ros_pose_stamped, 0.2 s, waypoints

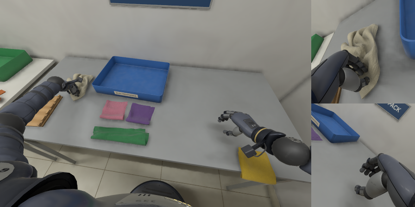R 432 -235 149, 28 21 -94, 87 35 34, 36, tips 15 22 125, 21 72 125, 4 72 125, -13 73 122, -28 75 109. L 593 629 17, 2 1 -100, -84 -55 -2, 11, tips 15 -35 124, 21 -61 125, 4 -60 126, -13 -61 122, -28 -63 110. Base. Head 10 52. Camera 124 12 642, 60 11 -79, 17 -98 0
right_pose: {position: {x: 0.4320, y: -0.2351, z: 0.1493}, orientation: {x: 0.545, y: 0.820, z: 0.166, w: 0.060}}
right_gripper: {position: 0.0355}
right_thumb: {thumb_x: 0.0150, thumb_y: 0.0216, thumb_z: 0.1246}
right_index: {index_x: 0.0213, index_y: 0.0720, index_z: 0.1253}
right_middle: {middle_x: 0.0039, middle_y: 0.0723, middle_z: 0.1252}
right_ring: {ring_x: -0.0126, ring_y: 0.0728, ring_z: 0.1219}
right_little: {little_x: -0.0277, little_y: 0.0750, little_z: 0.1092}
left_pose: {position: {x: 0.5926, y: 0.6289, z: 0.0170}, orientation: {x: -0.880, y: 0.475, z: -0.005, w: 0.009}}
left_gripper: {position: 0.0107}
left_thumb: {thumb_x: 0.0152, thumb_y: -0.0348, thumb_z: 0.1239}
left_index: {index_x: 0.0210, index_y: -0.0606, index_z: 0.1251}
left_middle: {middle_x: 0.0041, middle_y: -0.0604, middle_z: 0.1255}
left_ring: {ring_x: -0.0125, ring_y: -0.0605, ring_z: 0.1219}
left_little: {little_x: -0.0276, little_y: -0.0625, little_z: 0.1096}
base: {forward: 0.0000, left: 0.0000, turn_left: 0.000}
head: {pan: 0.175, tilt: 0.909}

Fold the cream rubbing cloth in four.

right_pose: {position: {x: 0.4321, y: -0.2344, z: 0.1495}, orientation: {x: 0.545, y: 0.820, z: 0.165, w: 0.060}}
right_gripper: {position: 0.0354}
right_thumb: {thumb_x: 0.0151, thumb_y: 0.0219, thumb_z: 0.1239}
right_index: {index_x: 0.0212, index_y: 0.0721, index_z: 0.1252}
right_middle: {middle_x: 0.0041, middle_y: 0.0717, middle_z: 0.1251}
right_ring: {ring_x: -0.0126, ring_y: 0.0732, ring_z: 0.1220}
right_little: {little_x: -0.0276, little_y: 0.0756, little_z: 0.1092}
left_pose: {position: {x: 0.5746, y: 0.6216, z: 0.0129}, orientation: {x: -0.880, y: 0.476, z: -0.003, w: 0.005}}
left_gripper: {position: 0.0128}
left_thumb: {thumb_x: 0.0142, thumb_y: -0.0318, thumb_z: 0.1249}
left_index: {index_x: 0.0210, index_y: -0.0606, index_z: 0.1250}
left_middle: {middle_x: 0.0031, middle_y: -0.0604, middle_z: 0.1255}
left_ring: {ring_x: -0.0125, ring_y: -0.0606, ring_z: 0.1219}
left_little: {little_x: -0.0275, little_y: -0.0626, little_z: 0.1096}
head: {pan: 0.177, tilt: 0.909}
